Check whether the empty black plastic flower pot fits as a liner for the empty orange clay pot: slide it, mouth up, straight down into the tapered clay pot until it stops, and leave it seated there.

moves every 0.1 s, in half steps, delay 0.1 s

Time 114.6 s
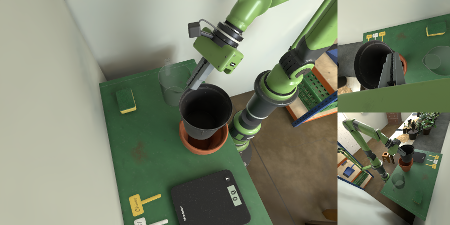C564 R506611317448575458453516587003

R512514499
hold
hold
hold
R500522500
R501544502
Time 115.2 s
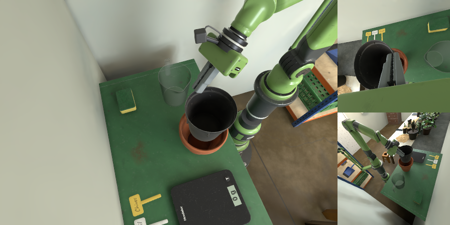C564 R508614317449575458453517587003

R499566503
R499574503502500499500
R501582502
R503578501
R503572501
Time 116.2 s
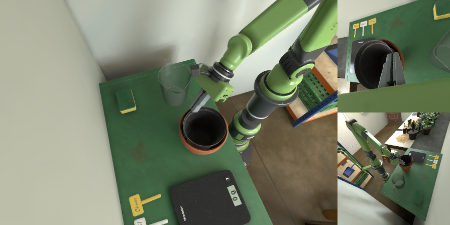C564 R508644318449575459453516587003

R500518500
R500514500
hold
R502508499
hold
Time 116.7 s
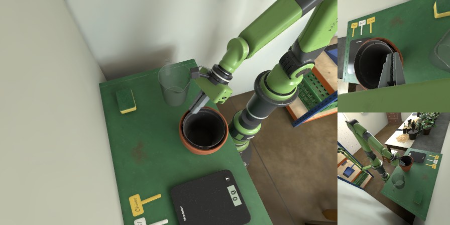C564 R508646318448575459453516587003

hold
R501502497
R501500497502500499510
R501498497502500499507
hold
hold
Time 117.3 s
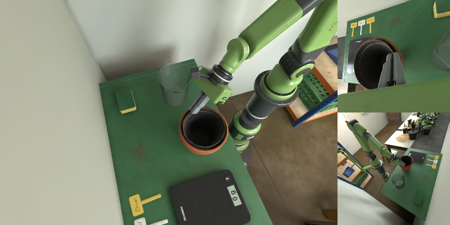C564 R508646318448575459453515587008

R500498500
R502482499
R503462501500500500511
R508436504
R512422511499500498540
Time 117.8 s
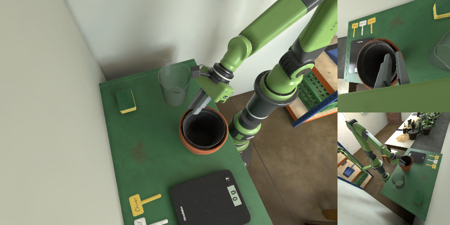C564 R509643318449575459453515587013

R519416516500500500540
R521422520500500500540
R519438516500500500540
R512458511500500500540
R506480505500500500532
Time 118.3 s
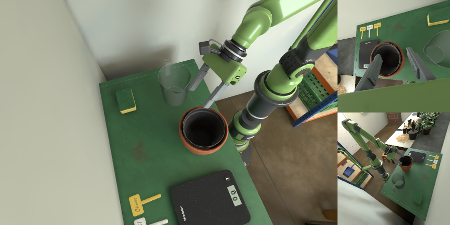C564 R513625321449575459453515587072

hold
hold
hold
hold
hold
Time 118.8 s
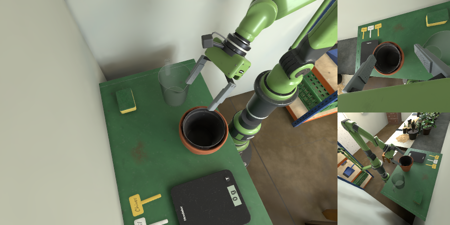C564 R514622322449575459453515587104

hold
hold
hold
hold
hold
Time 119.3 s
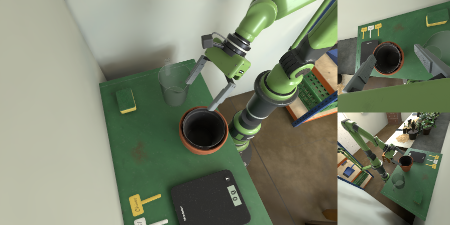C564 R514622322449575459453515587104

hold
hold
hold
hold
hold
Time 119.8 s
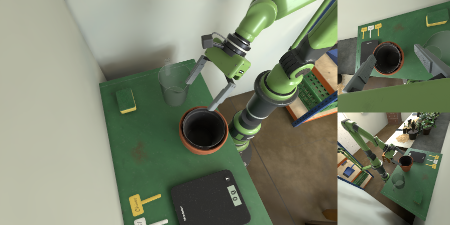C564 R514622322449575459453515587104

done
